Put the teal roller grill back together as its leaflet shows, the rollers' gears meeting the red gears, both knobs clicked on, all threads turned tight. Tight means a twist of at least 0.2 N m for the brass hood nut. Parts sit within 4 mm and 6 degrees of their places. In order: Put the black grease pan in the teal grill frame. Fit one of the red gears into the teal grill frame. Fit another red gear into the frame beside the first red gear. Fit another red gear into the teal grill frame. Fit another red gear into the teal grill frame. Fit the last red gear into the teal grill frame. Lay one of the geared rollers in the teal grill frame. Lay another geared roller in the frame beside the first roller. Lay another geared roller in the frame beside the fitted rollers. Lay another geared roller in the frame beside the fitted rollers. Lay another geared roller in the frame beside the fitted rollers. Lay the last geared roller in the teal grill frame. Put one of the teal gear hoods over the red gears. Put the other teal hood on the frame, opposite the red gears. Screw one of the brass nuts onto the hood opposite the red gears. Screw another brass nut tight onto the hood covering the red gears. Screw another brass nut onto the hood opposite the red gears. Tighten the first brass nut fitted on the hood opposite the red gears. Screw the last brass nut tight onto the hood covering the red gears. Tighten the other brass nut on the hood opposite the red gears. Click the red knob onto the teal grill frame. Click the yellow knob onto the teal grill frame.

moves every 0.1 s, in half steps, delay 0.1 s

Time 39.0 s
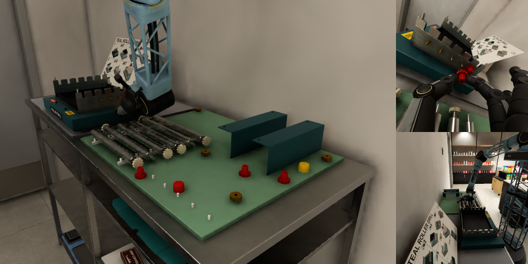C521 R438569516453524585564443551012t500482676i530611667m500517678r470612667e469456392

Ri500505496m500497499r500505496
R500500500t500503499i500502499m500495498r500501499
Ri500498501m500495498
Ri500496503r500496503
Rt500504499i500494504m500495499r500494504
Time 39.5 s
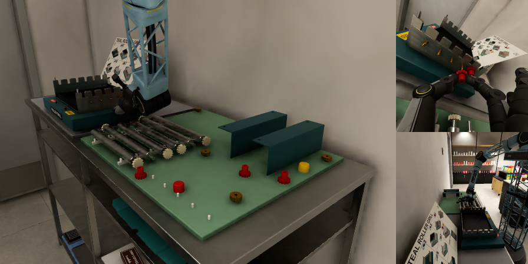C521 R437569517453524585564442551011t500481676i530616664m500516678r470617663e469457392

Ri500494504r500493505
Ri500494504r500493504
Rt500503499r500496503
Rt500502500i500499501m500497499r500499500
Rt500501500i500503498r500503498
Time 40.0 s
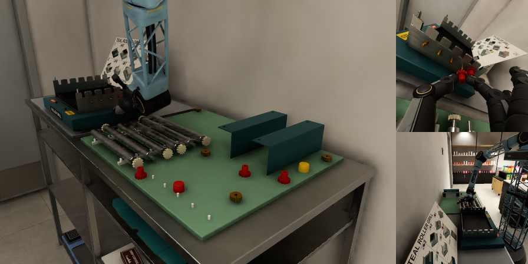C521 R437569517453524585564442551011t500482676i530608669m500516678r470608669e469457392

R499500502i500505497m500498499r500505496
R497500503502500501500i500507496r500507496
R495500506i500506496m500499499r500507496
R489502512505502504500t500501499i500505496r500506496
R484502518505502504500i500505495
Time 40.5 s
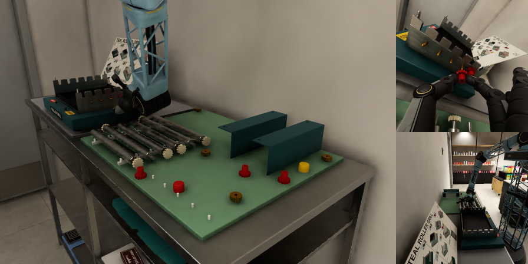C521 R437569518453523585564442551012t500481676i530616664m500517678r470617664e469458392

R481502521i500507494r500503497
R483500522t500502499m500496499r500501499
R481500521t500504499i500504497m500493498r500496503
R483500520t500506498i500499501m500491497r500492506
R488500514i500495503r500492506
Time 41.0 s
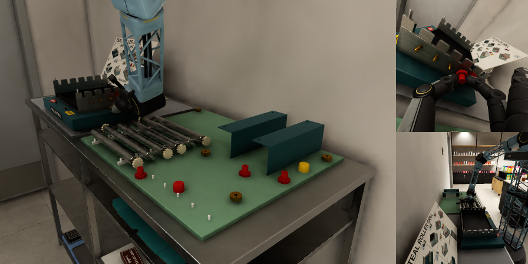C521 R432569523454521586565443549011t500481676i530617663m500516678r470617663e468462394

R493500508t500504499i500494504m500494498r500492505
Rt500503499m500495498r500492505
Ri500495503m500496499
Rt500502499r500498501
Ri500497502m500497499r500502499
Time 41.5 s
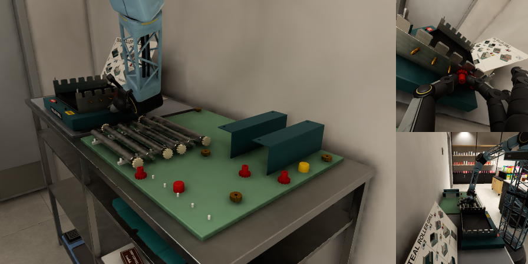C521 R431569524454521586565443549011t500482676i530608669m500516678r470606671e467462394

R499500502i500501500m500498499r500502499
Rt500501500i500502499m500499500r500501500
R500500503t500499500m500501500r500498501
hold
Rt500499500m500501500
Rt500498500m500501500
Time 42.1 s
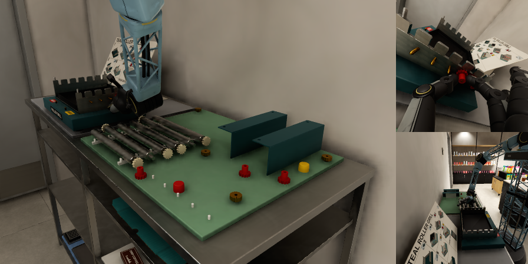C521 R431569525454521586565443549013t500481676i530610668m500518678r470606671e467463395

Rt500496500m500504500
Rt500498500i500501499m500502500r500502499
R500500497t500495500i500506496m500505500r500508495
R505500491t500493500i500510492m500507500r500513491
R516498479t500490500i500511492m500510500r500514490
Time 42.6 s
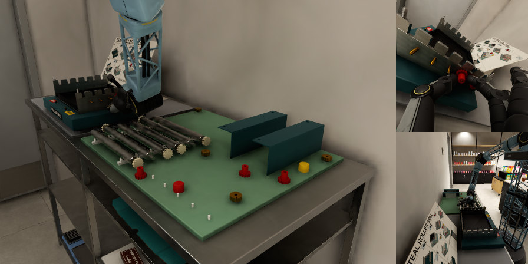C521 R431569524454521586565443549021t500477676i530614666m500522678r470610668e467462394

R529494464501500498500t500490500i500508493m500509500r500511492
R545486446500500494500t500493500i500506495r500507494
R561480428498500487500
R577480413496498475500r500502498e511426451
R587488404493496462500r500505496e508418448
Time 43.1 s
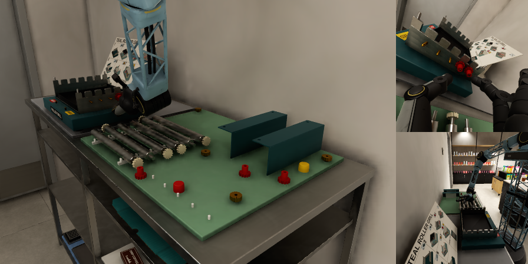C521 R442566511455525586562439549042t500466676i530624657m500532678r470621661e469452385

R593492401490496454500e505412449
R594496399487494448500r500503497
R594498399485490441500
R596498400482486439500
R594496399479482439500
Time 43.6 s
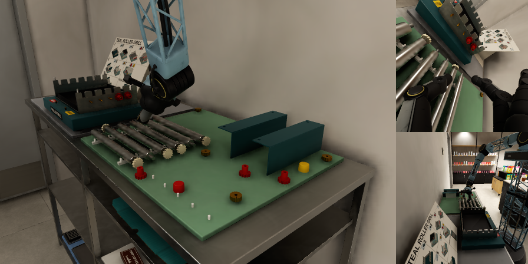C521 R466566485468551580526424559042t500466676i530624657m500532678r470625657e468430371

R594496402475478438500
R594498402473474436500
R593498403471472439500
R593498403468470443500e507418525
R593498403465468445500
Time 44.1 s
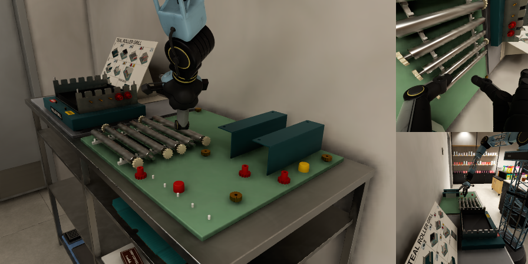C521 R491566459489579561472439574042t500466676i530624657m500532678r470625657e468409369

R595498405464468450500
R594500402463468457500
R594500402465470464500
R590504406467472468500
R584512414470478474500
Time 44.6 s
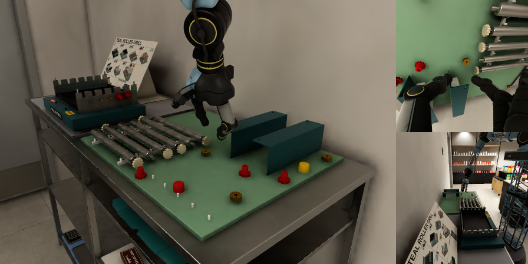C521 R516566433510593535434480572042t500466676i530624657m500532678r470625657e470396379

R568522429477482480500
R544534453484488488500
R522538474490494494500
R507530492
R501514498
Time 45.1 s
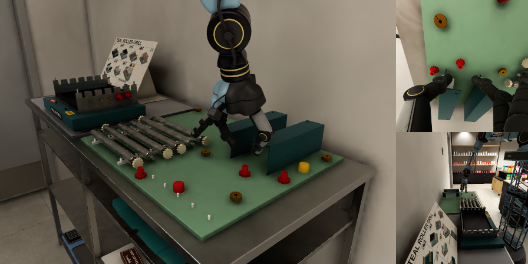C521 R530572419518596522423499564042t500466676i530624657m500532678r470625657e473401384

hold
hold
hold
hold
R499500502
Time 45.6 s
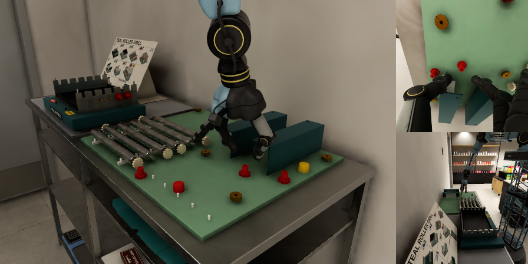C521 R530573419518596522424500565042t500466676i530624657m500532678r470625657e473402384

hold
hold
R500504500t500501500m500499500
R500508500t500504500m500496500
R500522500t500508500m500492500
R502536501501500498500t500511500m500490500
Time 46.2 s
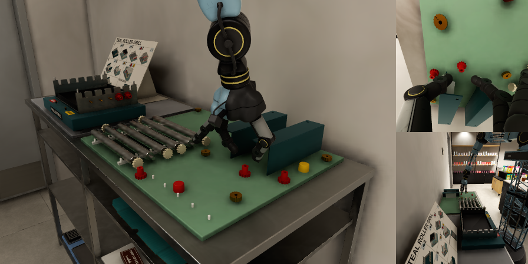C521 R530575419518596522424500565036t500469676i530624657m500528678r470625657e473404384

R502546501t500512500m500488500
R502544501t500502499m500496499r500499501
R502530501t500505498i500497503m500492497r500496504
R499514502t500502500i500500499m500498500r500501500
R500502500t500500501i500500499m500500501r500501499
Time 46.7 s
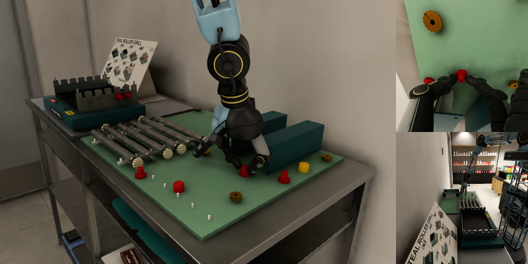C521 R530584420519596523424500565015t500478675i530623659m500517677r470623658e473413384

Rt500502500i500499501m500497500r500499500
R500500500t500500501i500502499m500500501r500501499
hold
Rt500503499i500499501m500496499r500503497
Rt500501500i500500499m500499500r500503497
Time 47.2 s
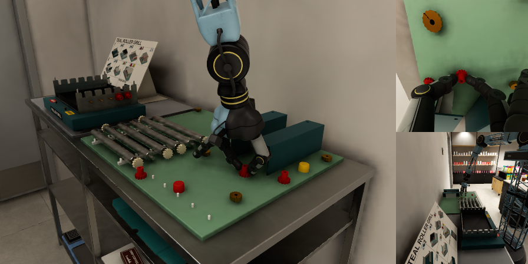C521 R530585420519596522424500565014t500479676i530624657m500517678r470622660e473413384

Rt500502499i500500499m500497499
R500496500t500505499i500499501m500494498r500502498
R499490502t500508498i500497503m500489496r500498502
R491472508503504503500i500494505r500494505
R477456520508506507500t500506498i500491507r500493506
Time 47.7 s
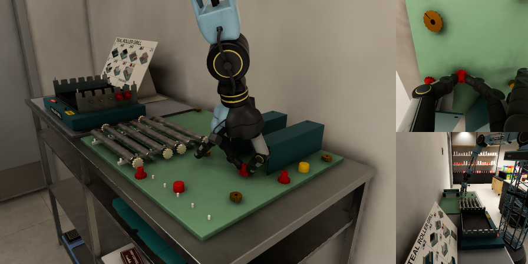C521 R529582420519596523425499566010t500481676i530619662m500515678r470618663e473410383

R452454543514512512500t500504499i500492506m500493498r500493505
R425466564521518519500t500503499i500496503m500495498r500496503e488472474
R409480582527524527500t500502500i500500499m500496499
R401488588532528533500t500501499i500502498m500497499r500501499
R399492590535532539500i500503497m500498499r500505496
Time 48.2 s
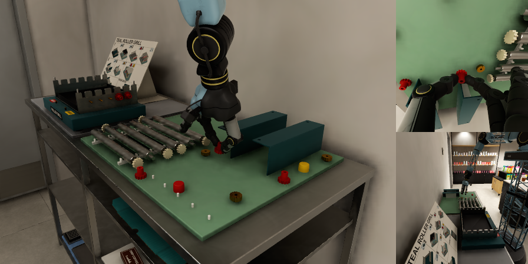C521 R511574437507592538440474575011t500480676i530612667m500515678r470612668e471405376

R397494590535532545500t500501499i500502499r500507495
R397494593534532549500t500501500i500502498r500504497
R397496593533532553500t500502500i500502499m500496499r500502498e488562468
R397496593532530557500t500504499i500499501m500494498e492568482
R397496593531528562500i500495503r500501499e495572493
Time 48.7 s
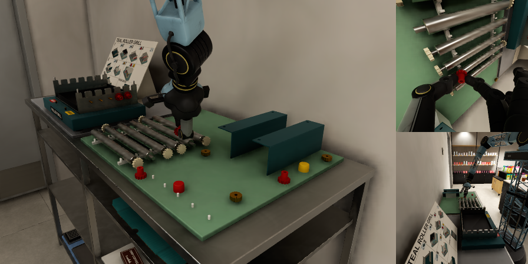C521 R484572461485576563483435574011t500480676i530616664m500515678r470614666e467418367

R397496593527526564500t500503499i500497502m500495499r500502498
R397498593524522564500m500497499r500503497
R397494593522518562500t500502499i500500499r500505496
R397498593518514561500t500501500i500501499m500498499r500507494
R397496593514510557500i500503498r500509493e504576546
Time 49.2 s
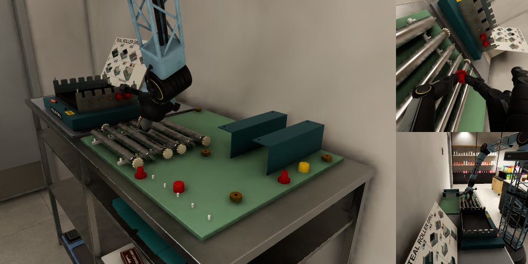C521 R457570485464547580536427559011t500480676i530611667m500515678r470612667e467438372

R400496593513508552500i500506496m500498499e502576549
R402498590510504543500i500505496r500508493e499572547
R410498584508502536500i500504497m500499500e496568544
R432498568506502524500i500503497r500506495e496550534
R452498551502502513500i500503498e497534524
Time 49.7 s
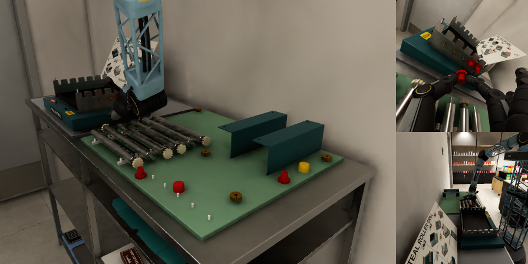C521 R434569507454526585562441552012t500480676i530618662m500516678r470616664e467455383

R474498530502500504500
R488498514i500502499r500504496
R497502503500500500500i500501499r500503497
hold
hold
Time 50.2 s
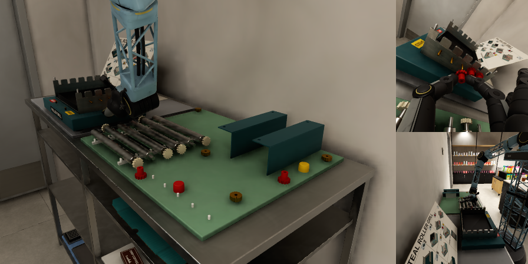C521 R430569511454525585564443551012t500480676i530621660m500516678r470618662e467457385

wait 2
R499500502502500501500
R496500505503502503500
R491500511506504505500
R487500515508506507500
R483500520
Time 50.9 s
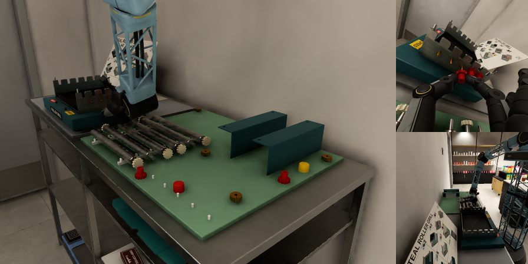C521 R429569513455521587566443549012t500480676i530621660m500516678r470618662e465462384

R483500520
R483500522
R484500521
R488498514
R493500508
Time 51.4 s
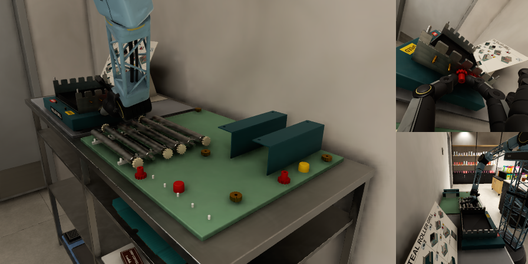C521 R425569518455519587567443547012t500480676i530621660m500516678r470618662e464465386

hold
hold
hold
Rt500500499m500499500r500503498
R499500502t500499500m500499500r500501500
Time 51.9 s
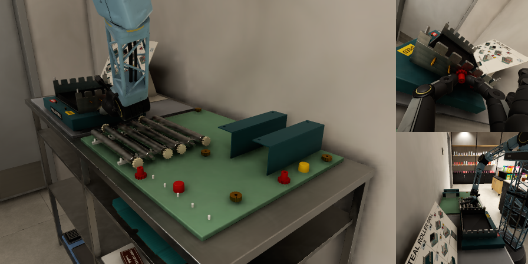C521 R424569518455519587567443547012t500480676i530621660m500516679r470618662e464465386

Rm500501500
Rr500499501
Rt500499500m500502500
Rt500498500m500502500
hold
